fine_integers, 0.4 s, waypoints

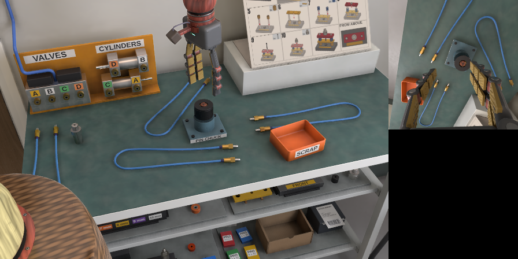R 398 -568 1041, 2 -6 -100, 98 20 0, 74. Camera -434 -155 1651, 70 -32 -64, -44 -90 -3
39766,-56824,104129,19574,23946,-536,7376

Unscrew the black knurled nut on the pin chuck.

41015,-57172,102458,27690,14374,-398,7375
